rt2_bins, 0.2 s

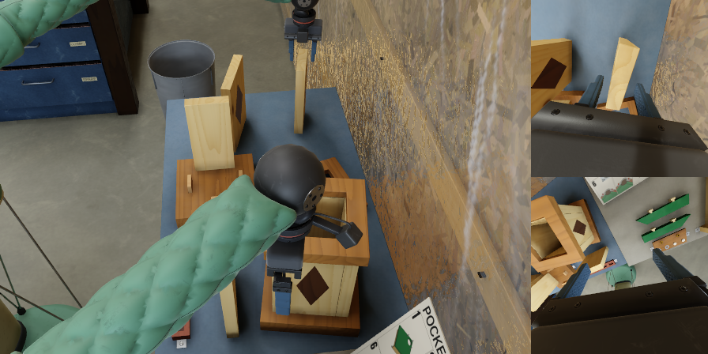R 870 -172 512, 0 0 -100, 0 -100 0, 110. L 834 770 271, 0 0 -100, 100 1 0, 55. Camera 901 -590 1175, -10 67 -73, 99 12 -2

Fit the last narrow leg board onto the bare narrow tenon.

0 128 128 128 128 128 128 0 128 128 108 128 128 128 128
